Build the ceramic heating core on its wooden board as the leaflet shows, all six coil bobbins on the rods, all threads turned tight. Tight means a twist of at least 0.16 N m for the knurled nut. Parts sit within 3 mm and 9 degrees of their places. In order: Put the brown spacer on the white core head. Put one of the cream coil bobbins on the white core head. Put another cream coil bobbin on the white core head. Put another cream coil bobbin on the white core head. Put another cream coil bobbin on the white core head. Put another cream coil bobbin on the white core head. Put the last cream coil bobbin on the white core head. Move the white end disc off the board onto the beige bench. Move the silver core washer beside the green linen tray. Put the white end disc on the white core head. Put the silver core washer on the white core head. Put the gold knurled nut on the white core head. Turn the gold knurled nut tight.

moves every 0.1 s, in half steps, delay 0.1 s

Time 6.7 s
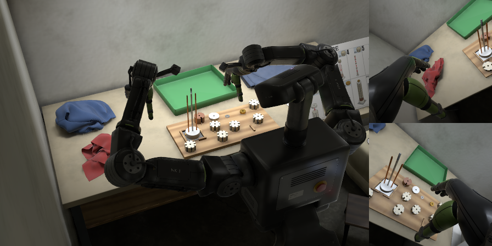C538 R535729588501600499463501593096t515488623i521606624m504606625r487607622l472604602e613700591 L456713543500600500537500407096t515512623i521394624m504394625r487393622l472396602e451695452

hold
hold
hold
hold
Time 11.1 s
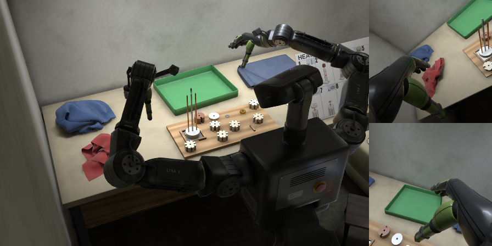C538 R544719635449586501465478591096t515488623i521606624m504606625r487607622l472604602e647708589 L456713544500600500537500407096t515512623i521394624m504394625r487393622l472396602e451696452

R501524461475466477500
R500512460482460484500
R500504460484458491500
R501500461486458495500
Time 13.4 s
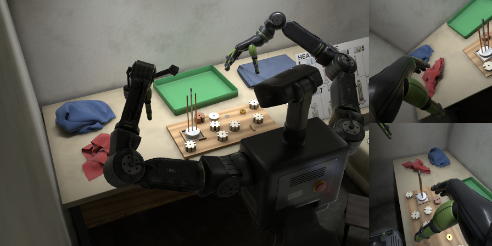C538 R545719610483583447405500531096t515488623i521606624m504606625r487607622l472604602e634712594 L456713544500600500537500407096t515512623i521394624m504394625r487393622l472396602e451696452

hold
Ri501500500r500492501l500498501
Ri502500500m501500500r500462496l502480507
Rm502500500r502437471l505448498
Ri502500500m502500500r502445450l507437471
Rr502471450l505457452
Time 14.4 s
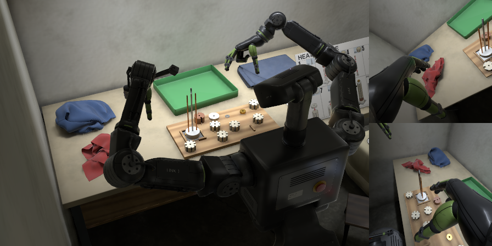C538 R545719610483583447405500531096t515488623i524605624m506606625r490540567l478539562e634712594 L456713544500600500537500407096t515512623i521394624m504394625r487393622l472396602e451696452

R488514503t500512501r500500499
R472532507t500513501i500487500m500488500e482506504
R456548513t500512500i500490500m500488500
R447558515t500511500i500495500m500489500
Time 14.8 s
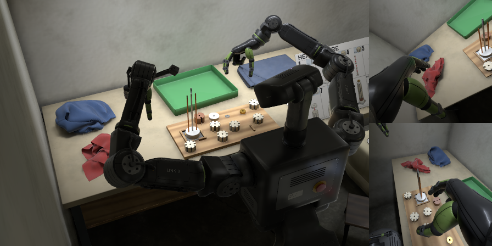C538 R539726612483583447405501531073t515502624i524589625m506592625r490540566l478539559e630714595 L456713543500600500537500407096t515512623i521394624m504394625r487393622l472396602e451696452

R440566518t500505500i500495500m500495500
R439570520i500500499
R439572520t500507500i500495500m500497500r500500499
R439572520t500502500i500499500m500497500r500501500
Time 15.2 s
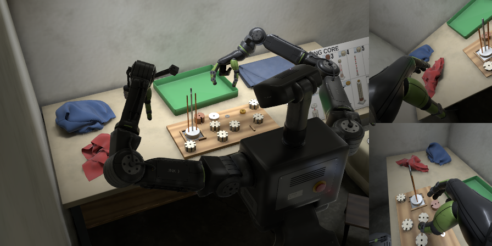C538 R527739616483583447405501531063t515508624i524584625m506586625r490540566l478539559e621719596 L456713544500600500537500407096t515512623i521394624m504394625r487393622l472396602e451696452

R440570518500502503500t500508499i500495500m500495499r500500499e438526500
R440572518t500498500i500501500m501500500r500500501
R441572519t500498500m500501500
R445574517
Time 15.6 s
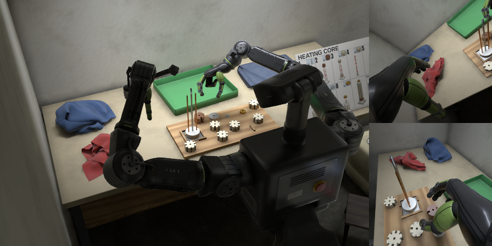C538 R513756620483583447405500532054t515513624i524581625m506583625r490540566l478539559e607726596 L456713543500600500537500407096t515512623i521394624m504394625r487393622l472396602e451695452

R452570515
R465560511i500501500
R481546506
R493528502
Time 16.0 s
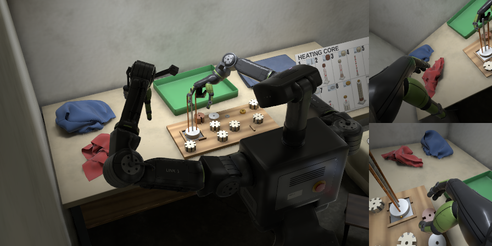C538 R503772623483583447405501532058t515510624i524583625m506584625r490540566l478539559e589734591 L455713544500600500537500407096t515512623i521394624m504394625r487393622l472396602e451695452

hold
hold
hold
hold
hold
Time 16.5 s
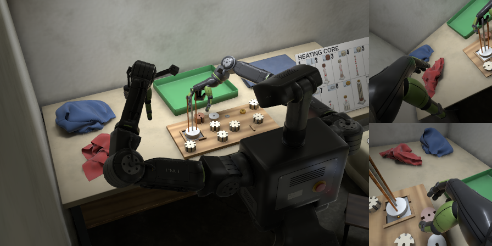C538 R503773623482583447405500532058t515510624i524583625m506584625r490540566l478539559e588735590 L456713543500600500537500407096t515512623i521394624m504394625r487393622l472396602e451695452

R504512501
R506528502
R506536502
R504534501
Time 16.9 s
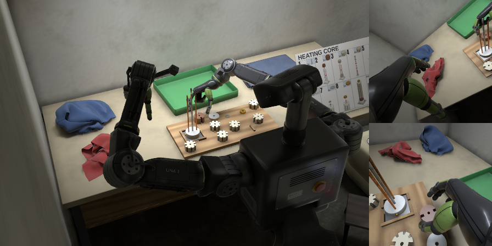C538 R504777624482583447405500532058t515510624i524583625m506584625r490540566l478539559e588737590 L456713544500600500537500407096t515512623i521394624m504394625r487393622l472396602e451695452

R503530500
R503522500
R503512500
hold
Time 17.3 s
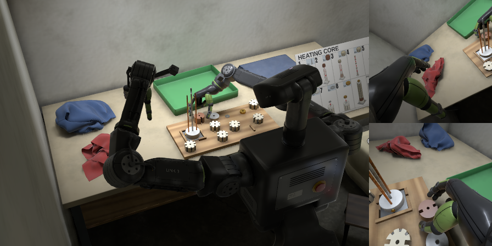C538 R504784624483583447405500532058t515510624i524583625m506584625r490540566l478539559e587740589 L456713544500600500537500407096t515512623i521394624m504394625r487393622l472396602e451695452

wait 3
Rt500505500i500495500m500495500
hold
Rt500505500i500495500m500495500
Rt500504500i500495500m500495500
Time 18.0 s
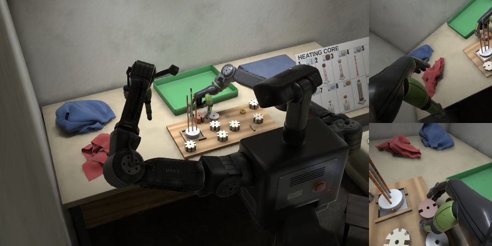C538 R504784624483583447405500532049t515515624i524579625m506579625r490540566l478539559e587740589 L456713544500600500537500407096t515512623i521394624m504394625r487393622l472396602e451695452

Rt500504500i500495500m500495500
Rt500504500i500495500m500495500
Rt500504500i500495500m500495500
Rt500505499i500498499m500497499r500500499
Rt501519496i499492498m500492497r500500497l501500498
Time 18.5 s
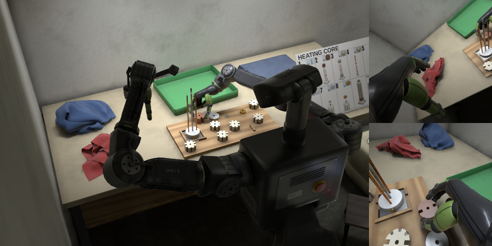C538 R504784624482583447405500532042t515517625i524574625m506574626r490540566l478539559e587740589 L456713544500600500537500407096t515512623i521394624m504394625r487393622l472396602e451695452

Rt502531491i498486497m500487495
R504490498t503533490i498484497m500485495r500500497l501500497
R504476498t503534490i498483497m500483495r500500497
R505462496500508500500i498482496r500500497l501500498
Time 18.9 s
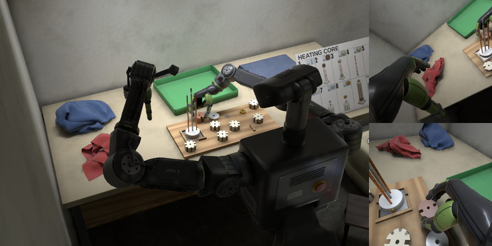C538 R504782624483583447405500532039t515520624i524573625m506574625r490540563l479539556e587739590 L456713544500600500537500407096t515512623i521394624m504394625r487393622l472396602e451695452

R509458491500520500500r500500497l500500498e573482529
R515458486500530500500r500500497l500500498e594476531
R519458481500534500500e586468525
R517458477500536500500r500501497l500501498e577458517
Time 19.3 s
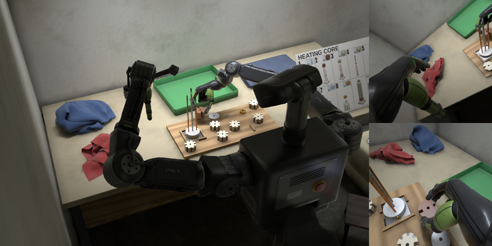C538 R505774623474583451412501547039t515520624i524573625m506574625r490540560l479539554e600736594 L456713544500600500537500407096t515512623i521394624m504394625r487393622l472396602e451695452

R515458476499538502500
R516460475499538502500
R517458473499538502500m499483494r500501499l500501498
R517458473498540499500
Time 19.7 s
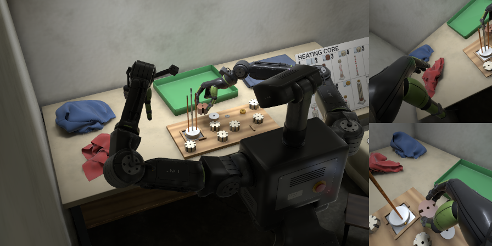C538 R508764617459583462431499572039t515520624i524573625m506574625r490541557l479541552e618722596 L456713543500600500537500407096t515512623i521394624m504394625r487393622l472396602e451696452

R517458473498540499500
R517454473500540500500t504533489r499501499l500501500
R516454472500538500500
R515454469500538500500
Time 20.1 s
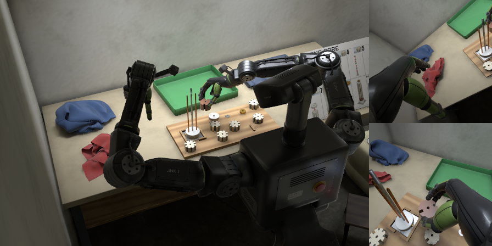C538 R510755612450583475454499589039t515520624i524573625m505574625r490542556l478542551e622706593 L456713543500600500537500407096t515512623i521394624m504394625r487393622l472396602e451696452

R514452468500540500500e494442478
R514450468500540500500e488444476
R513448465500538500500e483448475
R513446462500538500500e477450473
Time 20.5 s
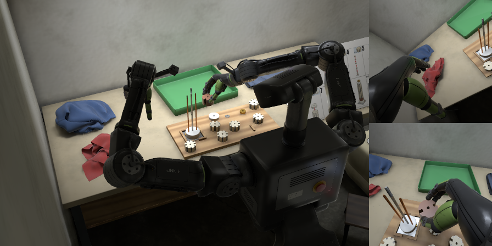C538 R513745605445583490481499598039t515520624i524573625m505574625r490542556l478542551e620694588 L456713543500600500537500407096t515512623i521394624m504394625r487393622l472396602e451695452

R510442460500538500500e469446468
R506440458497540500500e463444463
R503438455498540499500e457444456
R497436456500538500500e451448452
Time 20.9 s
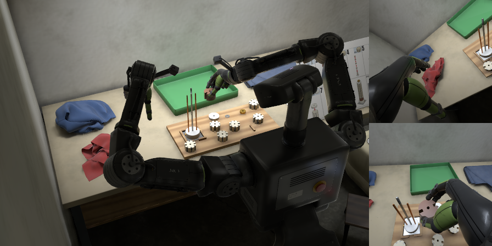C538 R514734598444583504507500600039t515520624i524573625m505574625r490542556l478542551e615685583 L456713543500600500537500407096t515512623i521394624m504394625r487393622l472396602e451695452

R491438459500536500500e445454450
R485448467500530500500
R481466481500522500500
R485482494500514500500
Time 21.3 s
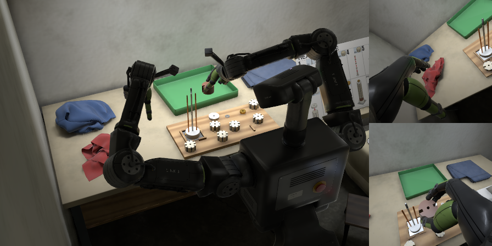C538 R510722591447583519533500595039t515520624i524573625m505574625r490542556l478542551e602675571 L456713543500600500537500407096t515512623i521394624m504394625r487393622l472396602e451695452

hold
R500498500500502500500
R503498500
hold
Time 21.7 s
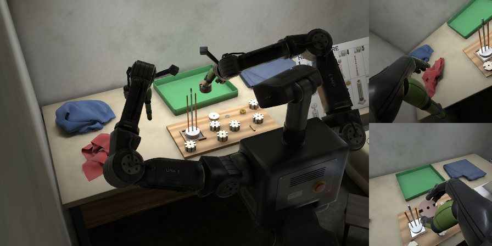C538 R509721591448583520536500593039t515520624i524573625m505574625r490542556l478542551e600674570 L456713543500600500537500407096t515512623i521394624m504394625r487393622l472396602e451695452

R496498502
R483496510
R466496520502502501500
R448494527
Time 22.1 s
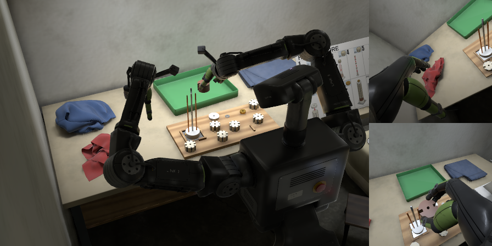C538 R505721593448583521536500593039t515520624i524573625m505574625r490542556l478542551e596676570 L456713543500600500537500407096t515512623i521394624m504394625r487393622l472396602e451695452

R447494525502502504500e449528502
R460498518e460534510
R479504512e472532514
R492508507e485526514
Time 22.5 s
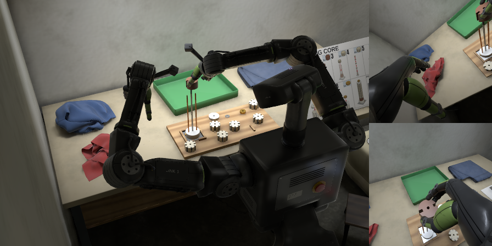C538 R496721597447582522537499593039t515520624i524573625m505574625r490542556l478542551e588682572 L455713543500600500537500407096t515512623i521394624m504394625r487393622l472396602e452695452

R500512500e491520513
R502514497e493518512
R501510498e496514509
hold
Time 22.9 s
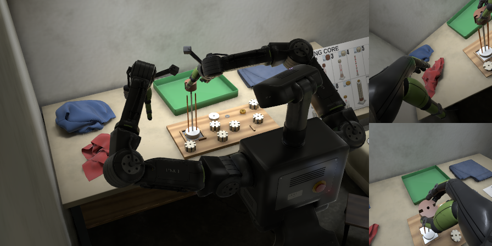C538 R495724598447582522537499593039t515520624i524573625m505574625r490542556l478542551e587685574 L456713543500600500537500407096t515512623i521394624m504394625r487393622l472396602e452695452

R504498498t502533489r500501499
hold
hold
R503512500e494516508
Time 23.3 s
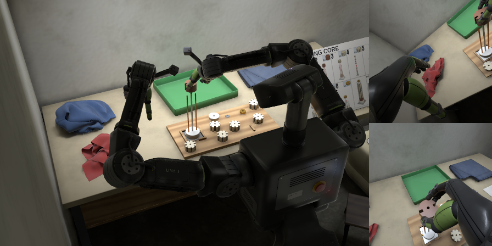C538 R495724597447582522537499593038t515520624i524573625m505574625r490543556l478542551e587686575 L456713543500600500537500407096t515512623i521394624m504394625r487393622l472396602e451695452

R503526500e491532519
R503532500e491540523
R503530500e492538521
R503538500e493534517
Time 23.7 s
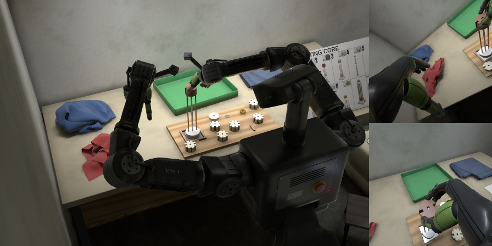C538 R495731598447582522537499593038t514520624i524573625m505574625r490543556l478542551e586694579 L456713544500600500537500407096t515512623i521394624m504394625r487393622l472396602e451695452

R501550498e492532514
R501566498e490552520
R501578498e488574526
R503584500e489578525
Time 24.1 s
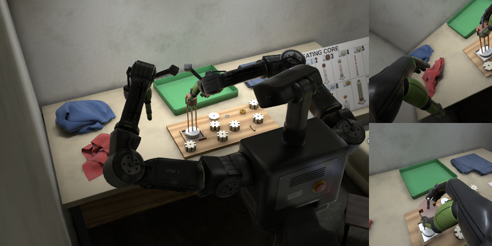C538 R495745598447582522538499593038t514520624i524573625m505574625r490543556l478542551e584705584 L456713543500600500537500407096t515512623i521394624m504394625r487393622l472396602e451695452

R503584500e493576520
R501586498e489584515
R501584498e492590511
R502576497e495580506
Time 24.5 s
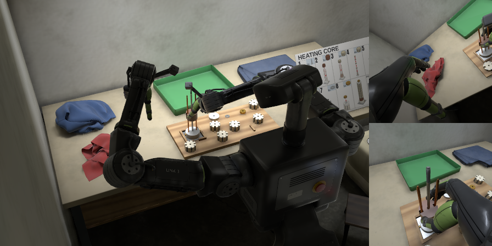C538 R495762598447582522538499593038t514520624i524573625m505574625r490543556l478542551e583718587 L456713544500600500537500407096t515512623i521394624m504394625r487393622l472396602e451695452

R501564498e499570502 Le499504502
R501546498
R501526498
Rt505533489i498482495
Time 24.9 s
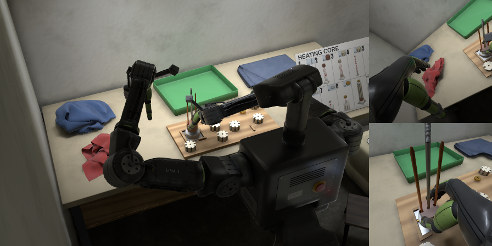C538 R495775598448582522538499593038t514520624i524573625m505574625r490543556l478542551e583733588 L456713544500600500537500407096t515512623i521394624m504394625r487393622l472396602e451695452

R501502498499500502500
hold
hold
Rt503525493i498486497m500487496
Rt501509499i499495499m500495499
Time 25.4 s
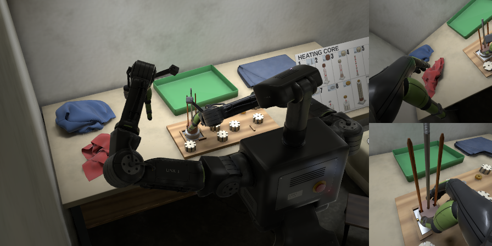C538 R496776598447582522538499593039t515520624i524573625m505574625r490543556l478542551e583734588 L456713544500600500537500407096t515512623i521394624m504394625r487393622l472396602e451695452

Rt500499500i500501500m500501500
Rt500497500i500503500m500503500
Rt500495500i500505500m500505500
Rt501489500i500511500m500511500r500498504l501498503
Rt500492500i500508500m501510500r500499504l500499503
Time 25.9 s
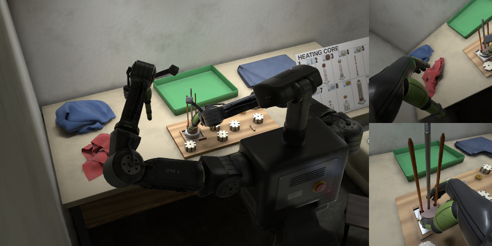C538 R495776597447582522538500593047t515516624i524578626m505579625r490543556l478542551e583734588 L456713543500600500537500407096t515512623i521394624m504394625r487393622l472396602e451695452

Ri500504500m501504500r500498507l500499504
R506498499t500499500m501499500l500499502
R519496494t500501500m500497500r500500504l501498504
R534494488r500500502
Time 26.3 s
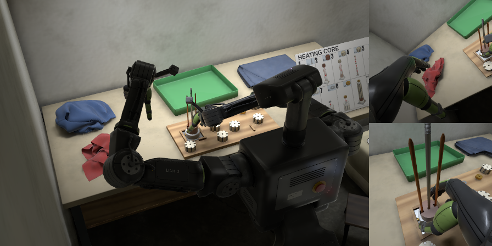C538 R496776597447582522538500593060t515509624i524584626m506585626r490540563l478540555e584734588 L456713543500600500537500407096t515512623i521394624m504394625r487393622l472396602e451695452

R547492483500498500500r500500502l501499504
R559490481500496497500r500500502l500500502
R576486484499490494500r500500502
R588482488498484493500e579480528
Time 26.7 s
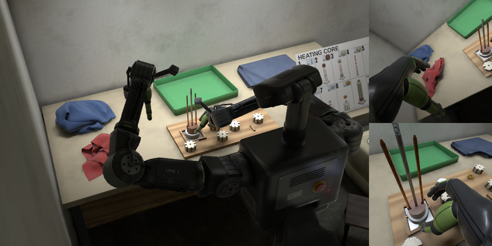C538 R506774594447582521535499594059t515510624i524584626m506584626r490541565l479539559e594733592 L456713543500600500537500407096t515512623i521394624m504394625r487393622l472396602e451695452

R593484491496480492500e591478525
R584490494497480490500e584484517
R558504498496484492500
R531518498496490495500
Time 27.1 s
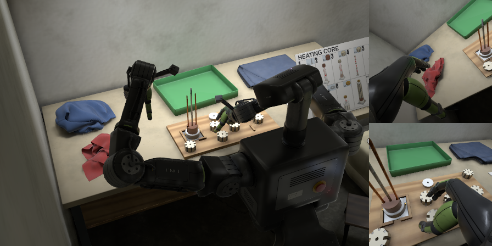C538 R525772592450586512522499598059t515510624i524584626m506584626r490540566l478539559e611730597 L456713544500600500537500407096t515512623i521394624m504394625r487393622l472396602e451695452

R514516498
hold
hold
hold
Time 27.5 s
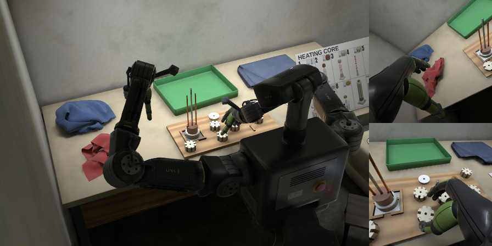C538 R527775591451587509519500598059t515510624i524584626m506584626r490540566l478539559e613731597 L456713543500600500537500407096t515512623i521394624m504394625r487393622l472396602e451696452

hold
hold
R498510499
R495524496
R498530496
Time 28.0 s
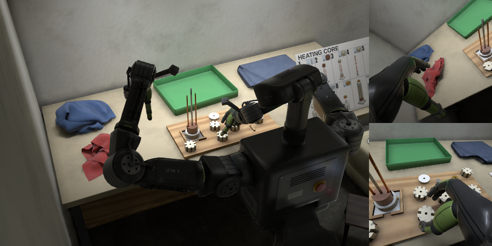C538 R527777591451587510519500598059t515510624i524584626m506584626r490540566l478539559e612733597 L456713543500600500537500407096t515512623i521394624m504394625r487393622l472396602e451695452

R500528497
R501526498
R501522498
R503512500
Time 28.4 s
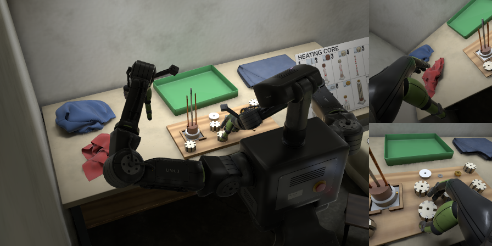C538 R526783591451587509519500598059t515510624i524584626m506584626r490540566l478539559e612737596 L456713543500600500537500407096t515512623i521394624m504394625r487393622l472396602e451695452

Re497492500
hold
hold
Rt500505500i500495500m500495500
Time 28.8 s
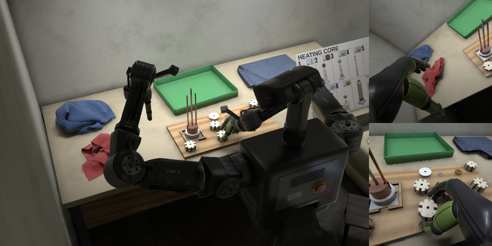C538 R526784591451587510519500598059t515510624i524584626m506584626r490540566l478539559e612736596 L456713543500600500537500407096t515512623i521394624m504394625r487393622l472396602e452696453

hold
Rt500505500m500495500
Rt500504500i500495500m500495500
Rt500504500i500495500m500495500
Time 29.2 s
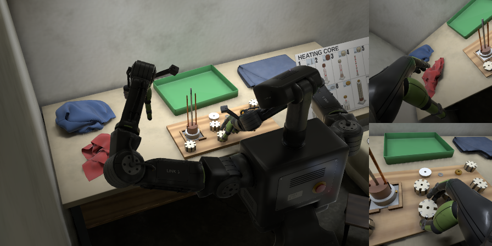C538 R526784591451587510519500598049t515515624i524579626m506578626r490540566l478539559e612736596 L456713543500600500537500407096t515512623i521394624m504394625r487393622l472396602e452696453

Rt500504500i500495500m500495500
Rt500504500i500494500m500494500
Rt500501500i500499500m500499500
Rt501513498i499494499m500494498r500500498l501500499
Rt502526494i499488497m500489496r500500497l501500497
